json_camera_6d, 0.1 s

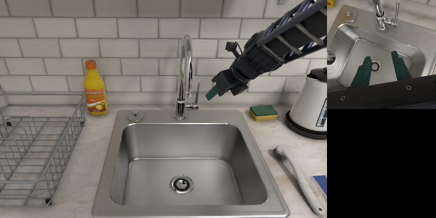R 164 -47 798, -36 41 84, 82 -28 49, 40. Camera 584, 1 -84 -54
{"arm": {"position": [0.164, -0.047, 0.798], "rotation": [-0.435, -0.868, 0.238, 0.824, -0.277, 0.495], "gripper": 0.040}}

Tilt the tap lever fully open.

{"arm": {"position": [0.169, -0.059, 0.862], "rotation": [-0.445, -0.865, 0.229, 0.808, -0.279, 0.519], "gripper": 0.040}}
